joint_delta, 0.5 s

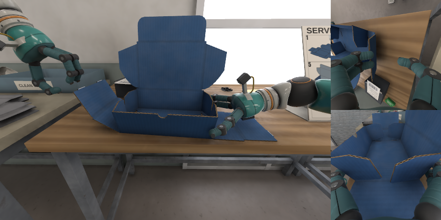R joints 46 52 -30 87 126 -55 7, 513 -114 29, 10 94 -31, 99 -11 0, 126, tips 0 -94 132, 12 96 133, -12 92 135. L joints 73 72 -43 89 -71 83 113, 524 253 105, -6 -47 -88, 10 87 -48, 47, tips 0 33 129, 12 -32 130, -12 -32 130. Torso joints 417. Base. Head -1 26. Camera 192 -2 199, 90 -1 -44, -2 -100 0

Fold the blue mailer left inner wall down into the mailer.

R500500500499500499500500t500501501i500499500m500500500 L452437493453505441443501t500500500i500500500m500499500
